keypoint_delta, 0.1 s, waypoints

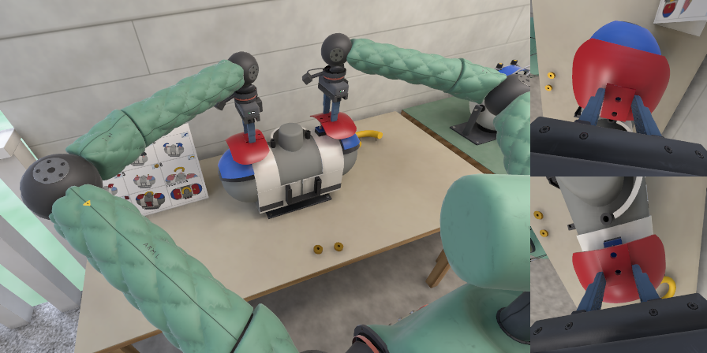R 189 509 857, 0 100 -1, -32 1 95, 43. L -80 511 762, 0 100 -1, -33 1 95, 43. Base. Camera 827, -4 67 74, 100 6 0

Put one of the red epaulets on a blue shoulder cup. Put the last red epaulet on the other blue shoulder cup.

R499501500497501510503501493 L501500499503499492497499510 B500500500
